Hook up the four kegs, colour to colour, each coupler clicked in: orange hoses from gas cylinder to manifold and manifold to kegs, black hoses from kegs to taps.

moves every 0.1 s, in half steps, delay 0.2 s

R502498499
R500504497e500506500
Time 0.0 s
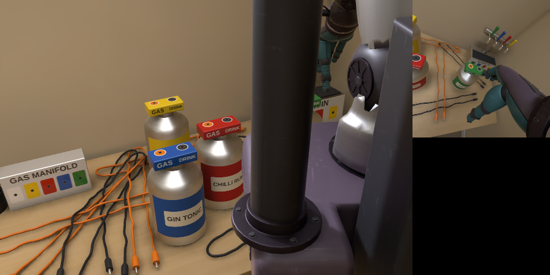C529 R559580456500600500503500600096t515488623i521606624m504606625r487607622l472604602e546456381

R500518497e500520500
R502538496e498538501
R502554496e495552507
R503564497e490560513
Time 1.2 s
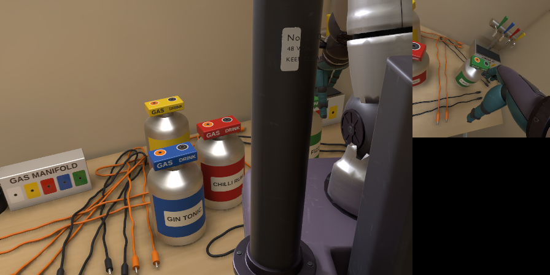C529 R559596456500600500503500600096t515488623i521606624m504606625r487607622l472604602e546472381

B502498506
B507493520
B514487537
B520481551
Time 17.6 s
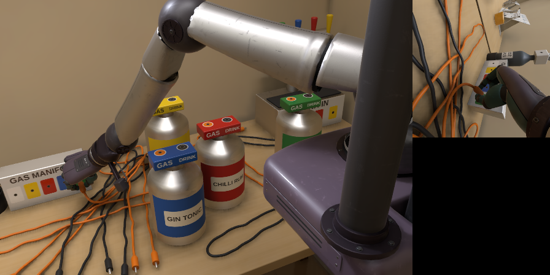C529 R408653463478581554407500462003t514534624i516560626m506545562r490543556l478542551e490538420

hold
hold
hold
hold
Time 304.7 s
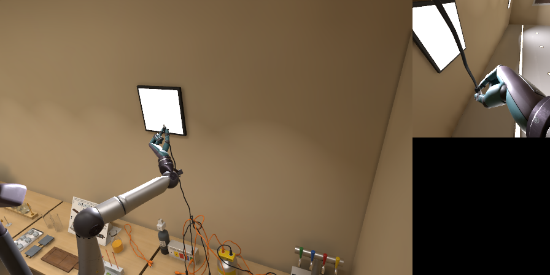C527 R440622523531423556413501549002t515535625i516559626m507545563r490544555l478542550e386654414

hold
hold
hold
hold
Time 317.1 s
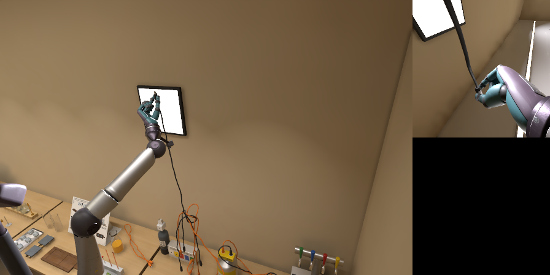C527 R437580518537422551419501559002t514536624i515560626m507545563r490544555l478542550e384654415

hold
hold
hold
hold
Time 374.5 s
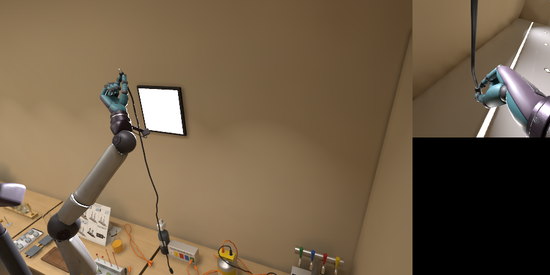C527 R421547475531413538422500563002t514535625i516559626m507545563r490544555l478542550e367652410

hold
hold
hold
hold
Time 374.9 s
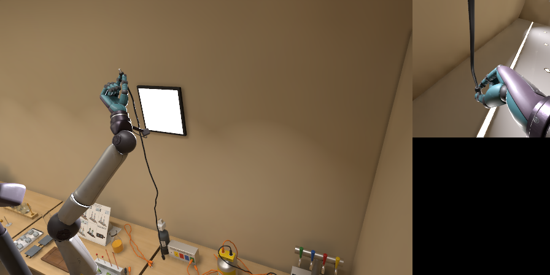C527 R421547475531413538422500563002t514535625i516559626m507545563r490544555l478542550e367652410

hold
hold
hold
hold
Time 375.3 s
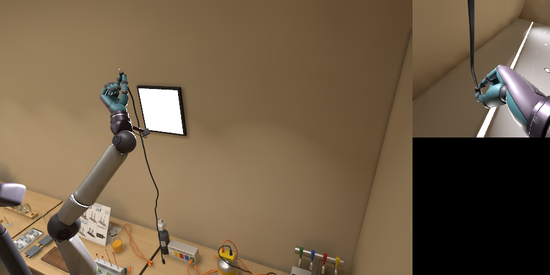C527 R421547475531413538422500563002t514535625i516559626m507545563r490544555l478542550e367652410

hold
Rt507532486
hold
hold
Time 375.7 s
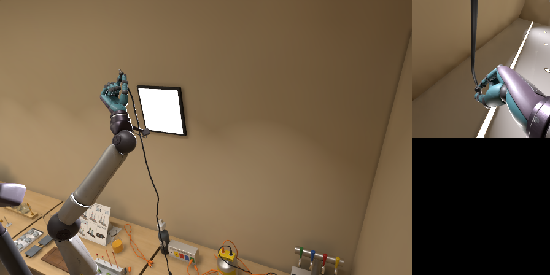C527 R421547475531413538422500563002t514535625i516559626m507545563r490544555l478542550e367652410

hold
hold
hold
hold
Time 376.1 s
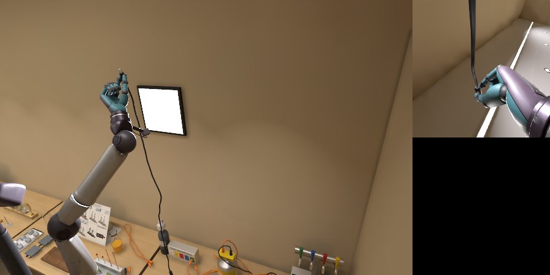C527 R421547475531413538422500563002t516535625i516559626m507545563r490544555l478542550e367652410

hold
hold
hold
hold
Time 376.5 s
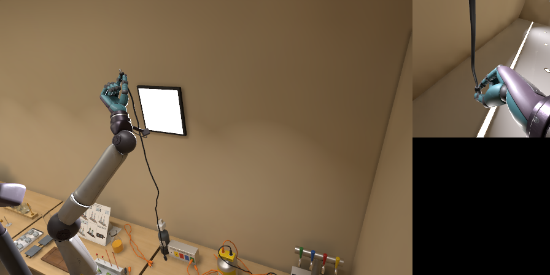C527 R421547475531413538422500563002t516535625i516559626m507545563r490544555l478542550e367652410

hold
Rt504532486
hold
hold
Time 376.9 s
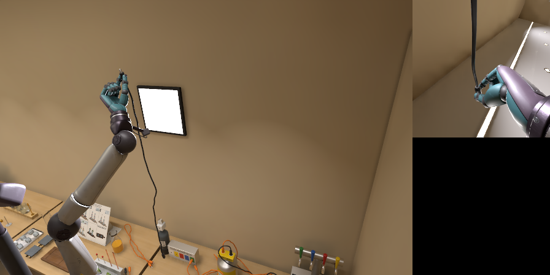C527 R421547475531413538422500563002t516535625i516559626m507545563r490544555l478542550e367652410

hold
hold
hold
hold
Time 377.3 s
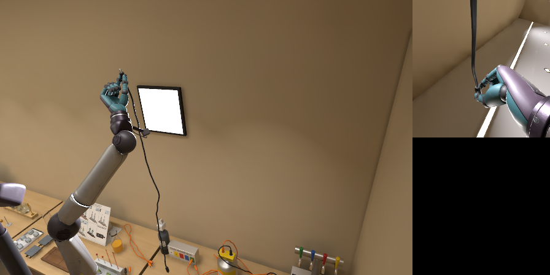C527 R421547475531413538422500563002t516535625i516559626m507545563r490544555l478542550e367652410

hold
hold
hold
hold
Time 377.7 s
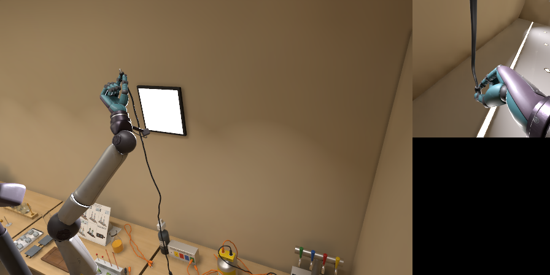C527 R421547475531413538422500563002t516535625i516559626m507545563r490544555l478542550e367652410

hold
hold
hold
Rt503532486
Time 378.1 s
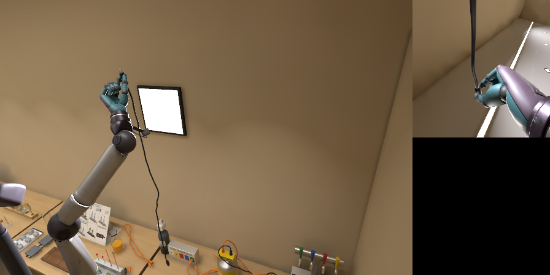C527 R421547475531413538422500563002t516535625i516559626m507545563r490544555l478542550e367652410

hold
hold
hold
hold
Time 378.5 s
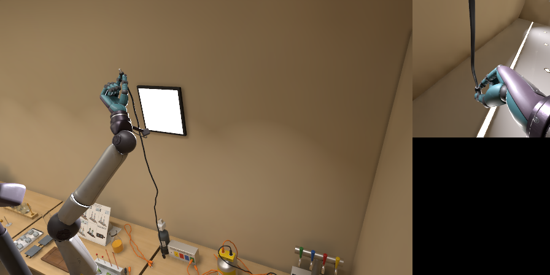C527 R421547475531413538422500563002t515535625i516559626m507545563r490544555l478542550e367652410

hold
hold
hold
hold
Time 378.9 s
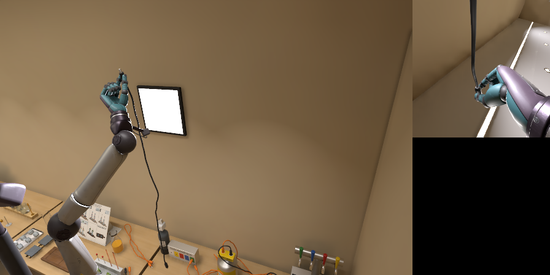C527 R421547475531413538422500563002t515535625i516559626m507545563r490544555l478542550e367652410

hold
hold
hold
hold
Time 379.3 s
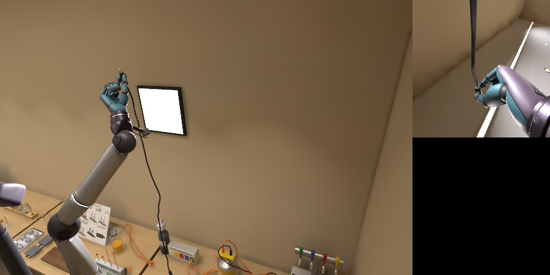C527 R421547475531413538422500563002t515535625i516559626m507545563r490544555l478542550e367652410

hold
hold
hold
hold
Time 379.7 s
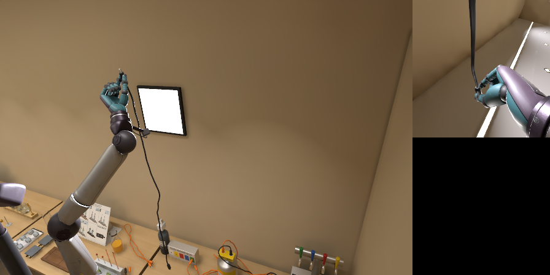C527 R421547475531413538422500563002t515535625i516559626m507545563r490544555l478542550e367652410

hold
hold
hold
hold
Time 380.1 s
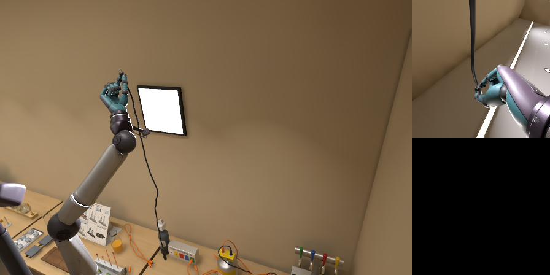C527 R421547475531413538422500563002t515535625i516559626m507545563r490544555l478542550e367652410

hold
hold
hold
hold
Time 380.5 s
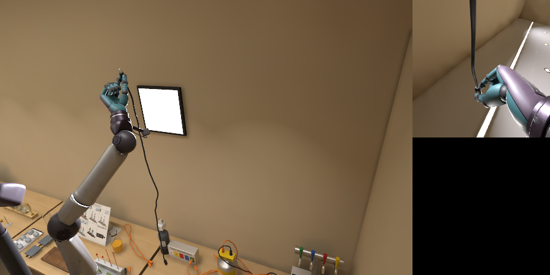C527 R421547475531413538422500563002t515535625i516559626m507545563r490544555l478542550e367652410

hold
hold
hold
hold
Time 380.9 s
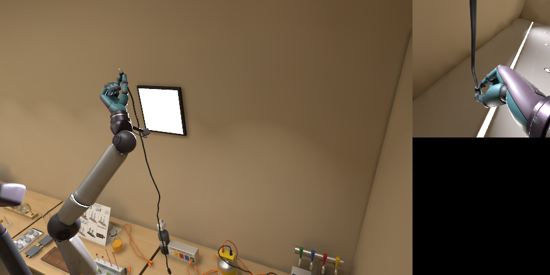C527 R421547475531413538422500563002t515535625i516559626m507545563r490544555l478542550e367652410

hold
hold
hold
hold
